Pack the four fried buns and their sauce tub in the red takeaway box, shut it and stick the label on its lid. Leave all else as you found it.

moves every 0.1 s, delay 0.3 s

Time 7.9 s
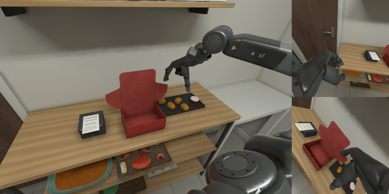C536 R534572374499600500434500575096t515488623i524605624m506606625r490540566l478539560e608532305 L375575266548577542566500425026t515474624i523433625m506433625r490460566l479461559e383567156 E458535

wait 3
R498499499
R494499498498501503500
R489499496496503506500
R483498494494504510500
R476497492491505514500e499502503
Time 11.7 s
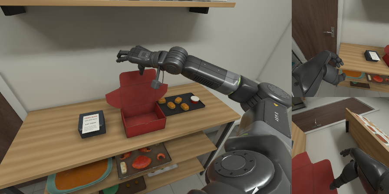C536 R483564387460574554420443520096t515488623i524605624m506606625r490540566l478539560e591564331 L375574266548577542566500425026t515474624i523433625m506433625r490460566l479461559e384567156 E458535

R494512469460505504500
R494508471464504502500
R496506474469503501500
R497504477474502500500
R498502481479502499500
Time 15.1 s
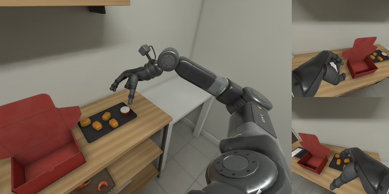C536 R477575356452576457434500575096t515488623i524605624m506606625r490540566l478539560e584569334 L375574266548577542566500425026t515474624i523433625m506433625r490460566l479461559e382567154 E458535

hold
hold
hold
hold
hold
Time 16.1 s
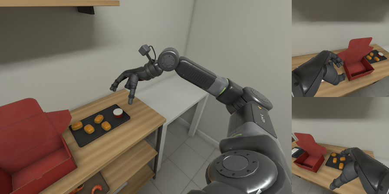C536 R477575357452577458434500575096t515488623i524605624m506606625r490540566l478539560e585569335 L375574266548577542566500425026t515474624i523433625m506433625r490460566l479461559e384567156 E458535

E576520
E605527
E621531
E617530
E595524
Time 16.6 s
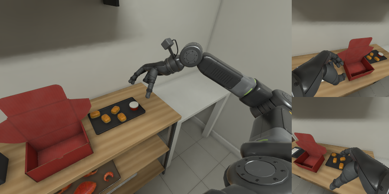C540 R510573359443577471455500589096t515488623i524605624m506606625r490540566l478539560e609567310 L389573297557577529545500411026t515474624i523433625m506433625r490460566l479461559e369566188 E473539

E559515
hold
hold
hold
hold
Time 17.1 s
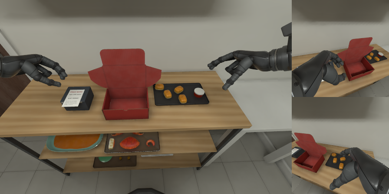C547 R566571342436577499499500600096t515488623i524605624m506606625r490540566l478539560e634565254 L430571340564577500501500400026t515474624i523433625m506433625r490460566l479461559e364564251 E499546

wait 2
R498506507501498496500t500503501i500494501m500497500
R495513515503496491500t500508501i500489501m500492500
R492520523504494486500t500512501i500486500m500488500
R490525527505492483500t500512500i500488500m500488500
R489527530505491482500t500511500i500488500m500488500
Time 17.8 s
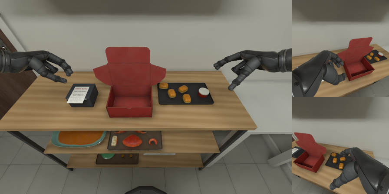C547 R567573343438579500498499600096t515489624i524601625m506604625r490540566l478539560e632568257 L431571341564577500500500400026t515474624i523433625m506433625r490460566l479461559e364564253 E500546

R489528530505492481500t500512500i500494500m500488500
R490527529506492481500t500507500i500495500m500489500
R489528528506492481500t500505500i500496500m500495500
R489528529506492482500t500504500m500497500
R489528529506492482500t500505500m500498500r500500499l501500499
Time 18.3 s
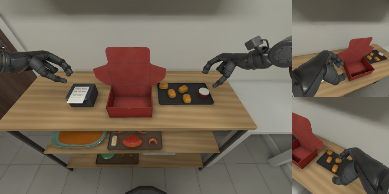C547 R563586356464593500484494598060t515509624i524583625m506584625r490540566l478539560e623575274 L431571341564577500500500400026t515474624i523433625m506433625r490460566l479461559e364564253 E500546

R490528529506491481500t501515498i499493499m500492498r500500497l501500498
R490529528506491481500t500501500i500499500m500499500r499500500l501500500
R490528528506492481500i500502500r500500501l500500501
R490529527506492482500m500504501
R489529528506492482500
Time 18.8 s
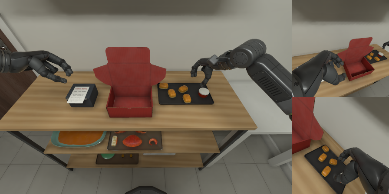C547 R559601371495600505467493594040t516521624i523576625m506576624r490540565l479539559e612579286 L431571341564577500500500400026t515474624i523433625m506433625r490460566l479461559e364564253 E500546

R490529527506492482500
R491525523505493484500
R494519517504494488500
R497510509503497493500
R500503503
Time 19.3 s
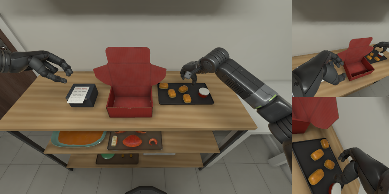C547 R555615386525596515452498588050t515515624i523580625m506580625r490540566l479539560e600582296 L431571341564577500500500400026t515474624i523433625m506433625r490460566l479461559e364564252 E500546

hold
hold
hold
hold
hold
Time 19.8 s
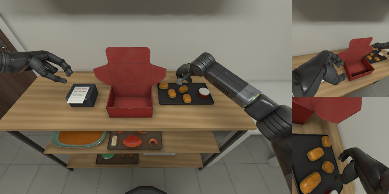C547 R554619390533593519449500586050t515515624i523580625m506580625r490540566l479539560e598583297 L431571341564577500500500400026t515474624i523433625m506433625r490460566l479461559e364564252 E500546

R502498498
hold
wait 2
R501509499500499501500
R501518499500498501500
R502526499500498500500
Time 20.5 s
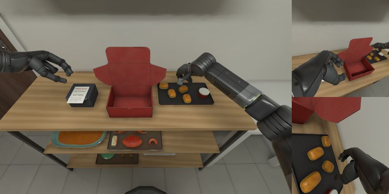C547 R555619390532593519449500586050t515515624i523580625m506580625r490540566l479539560e598582297 L431571341564577500500500400026t515474624i523433625m506433625r490460566l479461559e364564253 E500546

R501526499500498500500e499507497
R501523499
R501517499
R501509499
hold
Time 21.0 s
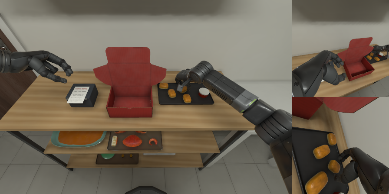C547 R555630390531593520446500584050t515515624i523580625m506580625r490540566l479539560e598586296 L431571341564577500500500400026t515474624i523433625m506433625r490460566l479461559e364564252 E500546

R501499499
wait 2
Rt500507500i500495500m500494500
Rt500512500i500489500m500489500
Rt500512500i500488500m500488500
Rt500501500i501500500m500499500
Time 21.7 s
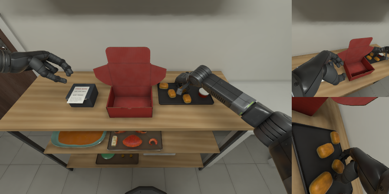C547 R555633390531593520446500584047t515516624i523578625m506578625r490540566l479539560e597587295 L431571341564577500500500400026t515474624i523433625m506433625r490460566l479461559e364564252 E500546

Rt500505499i500500499m500499499r500500498l500500498
Rt501507498r500500497
R501496499t500507499i499496500m500496499r500500497l501500497
R501490499r500500497
R500477499m500495499r500500497l501500498
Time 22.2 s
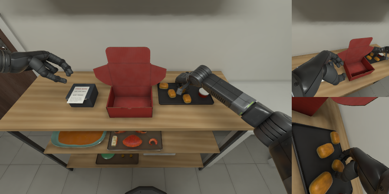C547 R555633390531593520446500584032t515525624i524572625m506571625r490540564l479539558e597587295 L431571341564577500500500400026t515474624i523433625m506433625r490460566l479461559e364564252 E500546

R501464499t500506499i500496499r500500497l500500498
R500458499t500507498r500500497l500500498
R501461499
R501473499m500496499r500501498l500501498
R501486499
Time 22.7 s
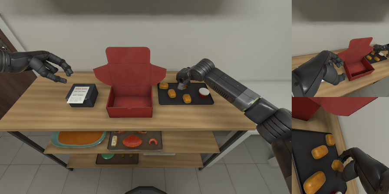C547 R555621390531593520446500584029t515525624i524570625m506569625r490540560l479540555e599583297 L431571341564577500500500400026t515474624i523433625m506433625r490460566l479461559e364564252 E500546

hold
Rr499501499l500501499
hold
R500498498500499500500
R493497489500495499500
R485495477500491499500
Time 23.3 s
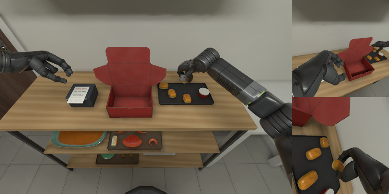C547 R555614390531593520446500584028t515526624i524570625m506569625r490541557l478541552e599580298 L431571341564577500500500400026t515474624i523433625m506433625r490460566l479461559e364564252 E500546

R477493465499486499500
R472491458499482499500e514497491
R469491454499480498500
R468491454498480498500
R466491458498480498500
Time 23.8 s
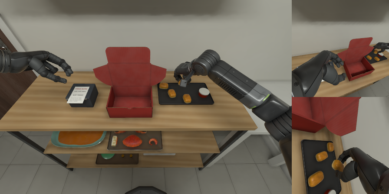C547 R546612378529592525432501573028t515526624i524569625m506569625r490541557l478541552e603580294 L431571341564577500500500400026t515474624i523433625m506433625r490460566l479461559e364563252 E500546

R464492465498480498500
R460494475498479499500
R458496486498480499500
R454497498499480499500
R451498507499480498500
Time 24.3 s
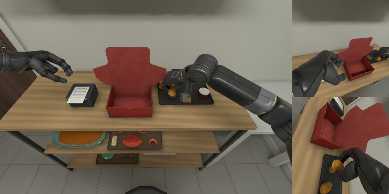C547 R528608360522592532411506545028t515526624i524569625m506569625r490541557l478541552e603579295 L431571341564577500500500400026t515474624i523433625m506433625r490460566l479461559e364564253 E500546

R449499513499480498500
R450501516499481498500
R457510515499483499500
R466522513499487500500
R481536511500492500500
